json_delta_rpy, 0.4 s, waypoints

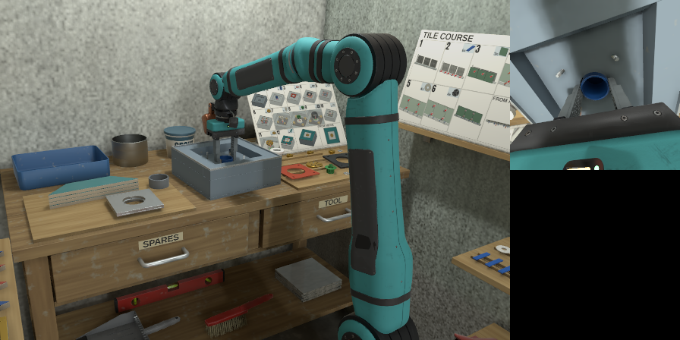R 717 31 75, 0 0 -100, 0 100 0, 48. Camera -466 682 517, 79 -51 -34, -53 -85 3

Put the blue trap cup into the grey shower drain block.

{"arm": {"position": {"x": -0.1, "y": 0.1, "z": 2.6}, "rotation": {"roll": -0.1, "pitch": 0.3, "yaw": 0.0}, "grip": 0.57}}
